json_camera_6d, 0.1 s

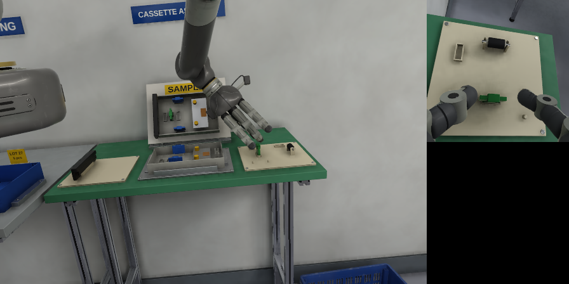R 126 -24 917, 68 73 11, 1 14 -99, 49, tips 0 -37 176, 30 125 157, 0 35 178, -30 118 163. Base. Camera 338, -8 -95 -31
{"arm": {"position": [0.126, -0.024, 0.917], "rotation": [0.734, -0.673, -0.086, 0.009, 0.136, -0.991], "gripper": 0.049, "thumb": [0.000, -0.037, 0.176], "index": [0.030, 0.125, 0.157], "middle": [0.000, 0.035, 0.178], "ring": [-0.030, 0.118, 0.163]}, "base": [0.000, 0.000, 0.000]}

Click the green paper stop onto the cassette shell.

{"arm": {"position": [0.127, -0.014, 0.920], "rotation": [0.734, -0.674, -0.086, 0.010, 0.137, -0.991], "gripper": 0.049, "thumb": [0.000, -0.038, 0.176], "index": [0.030, 0.125, 0.157], "middle": [0.000, 0.035, 0.178], "ring": [-0.030, 0.124, 0.157]}, "base": [0.000, 0.000, 0.000]}
